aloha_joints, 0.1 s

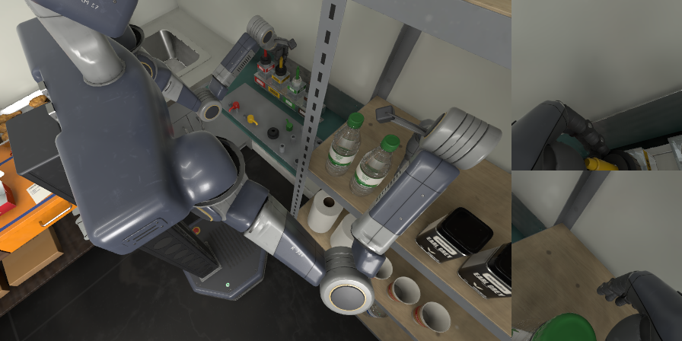R joints 63 69 -42 94 70 -100 -6, 494 -355 1230, -1 0 -100, 94 34 -1, 96, tips 15 -12 123, 21 106 124, 4 106 125, -13 107 122, -28 104 102. L joints 4 35 -4 86 -13 -85 22, 603 261 1047, 3 1 -100, -90 -43 -3, 0, tips 12 -51 117, 22 -53 125, 10 -55 127, -10 -42 57, -22 -42 51. Torso joints 716. Base. Camera 59 -432 1744, 23 43 -87, 82 -57 -7
[0.078, 0.618, -0.067, 1.499, -0.229, -1.488, 0.379, 0.00, 0.012, -0.051, 0.117, 0.022, -0.053, 0.125, 0.010, -0.055, 0.127, -0.010, -0.042, 0.057, -0.022, -0.042, 0.051, 1.103, 1.211, -0.730, 1.643, 1.218, -1.737, -0.112, 1.00, 0.015, -0.012, 0.123, 0.021, 0.106, 0.124, 0.004, 0.106, 0.125, -0.013, 0.107, 0.122, -0.028, 0.104, 0.102, 0.716, 0.000, 0.000, 0.000]

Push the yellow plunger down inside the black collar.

[-0.005, 0.641, -0.067, 1.436, -0.375, -1.575, 0.642, 0.38, 0.016, -0.014, 0.122, 0.024, -0.074, 0.126, 0.007, -0.080, 0.128, -0.010, -0.040, 0.065, -0.021, -0.040, 0.058, 1.105, 1.210, -0.730, 1.638, 1.219, -1.735, -0.119, 1.00, 0.015, -0.012, 0.123, 0.021, 0.106, 0.124, 0.004, 0.106, 0.125, -0.013, 0.107, 0.122, -0.028, 0.104, 0.102, 0.716, 0.000, 0.000, 0.001]
